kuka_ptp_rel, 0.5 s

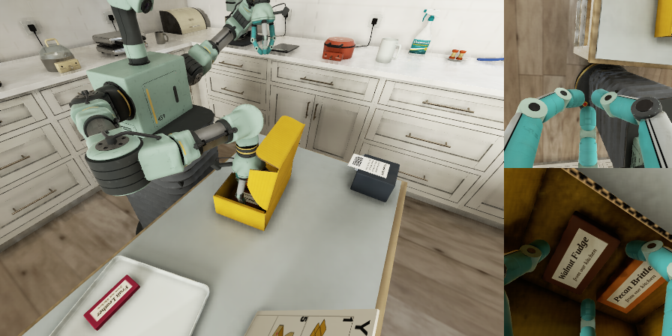R joints 97 32 -95 101 -120 106 124, 508 -135 48, 5 0 -100, -3 100 0, 87, tips 0 -52 147, 44 26 146, -44 26 146. L joints 149 65 -101 108 -102 135 -59, 344 329 333, 18 -19 -97, 47 -84 25, 10, tips 0 13 146, 11 -7 146, -11 -7 146. Torso joints 227. Base. Camera 726 -570 555, -34 69 -64, 90 44 -1

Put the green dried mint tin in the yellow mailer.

R: PTP_REL {A1 8.17, A2 6.40, A3 0.76, A4 7.17, A5 3.34, A6 3.65, A7 -11.00}
R: GRIP(79.5)
R: SET_thumb({thumb_x 0.0, thumb_y 4.1, thumb_z 0.0})
R: SET_index({index_x -4.8, index_y -3.4, index_z 0.0})
R: SET_middle({middle_x 5.4, middle_y -3.1, middle_z 0.0})
L: PTP_REL {A1 -0.08, A2 -0.11, A3 0.01, A4 -0.05, A5 0.03, A6 -0.08, A7 0.07}
